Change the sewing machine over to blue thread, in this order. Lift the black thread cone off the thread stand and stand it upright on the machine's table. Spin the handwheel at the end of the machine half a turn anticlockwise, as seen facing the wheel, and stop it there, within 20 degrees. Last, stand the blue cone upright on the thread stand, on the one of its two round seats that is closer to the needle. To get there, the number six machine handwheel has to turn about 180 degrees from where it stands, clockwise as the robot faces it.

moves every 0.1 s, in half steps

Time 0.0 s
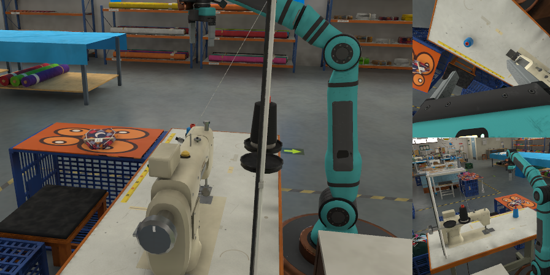C519 R498540635500600500558500419110

R504498499
R508498488498500501500
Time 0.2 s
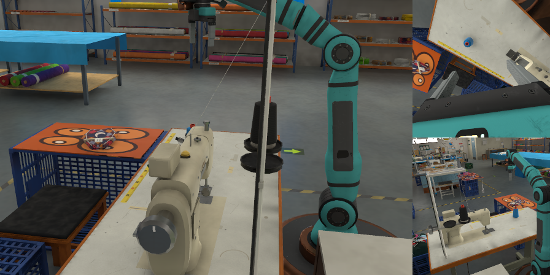C519 R498540635500600500558500419110

R513498470497498503500
R524498442495496507500
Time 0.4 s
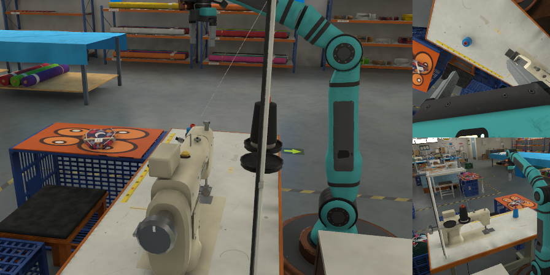C519 R499541632500600499559499419110

R534498414492496509500
R543498391489494512500
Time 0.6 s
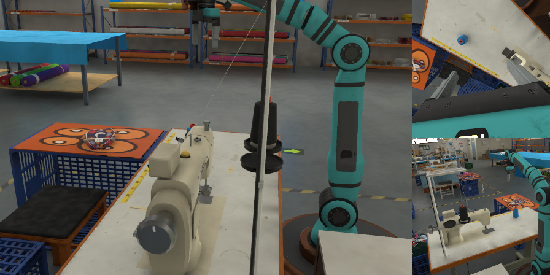C519 R502541624497600497560499420110

R547500377488494513500
R549502370486492515500
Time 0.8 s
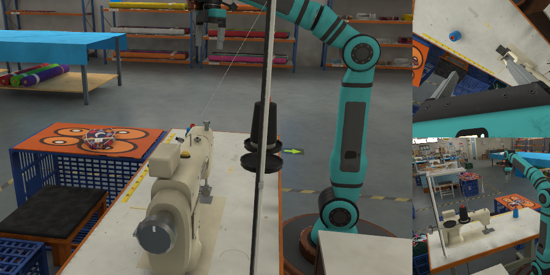C519 R505541614493600493561499421110

R549502367486492515500
R549502364486492515500
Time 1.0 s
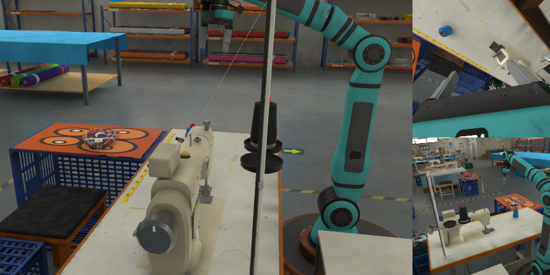C519 R509541602489599490563499423110

R549502364486494515500
R549502364486494515500
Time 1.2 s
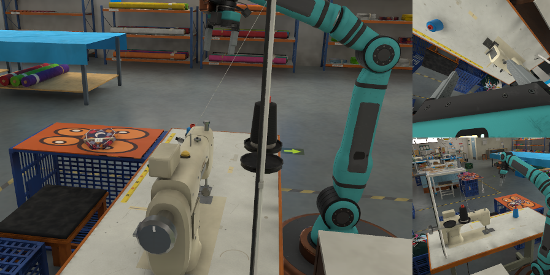C519 R513542591485598486565499424110

R549504364485494513500
R547504366486492512500
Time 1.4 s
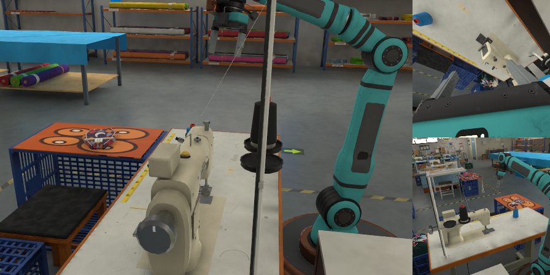C519 R517542579482597482566499425110

R546506364486492512500
R545506366488492513500
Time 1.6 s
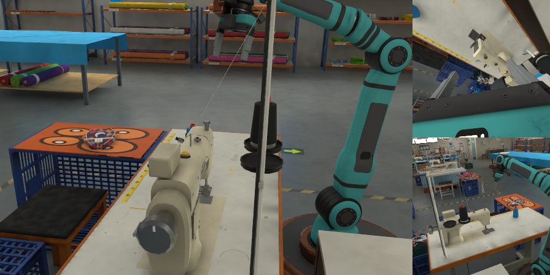C519 R521543568479595479568499427110

R546508364485494513500
R546508364485494513500
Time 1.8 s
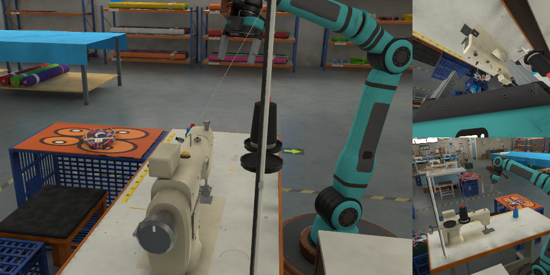C519 R525544556476594475569499428110

R545510366486494512500
R545510366486492512500
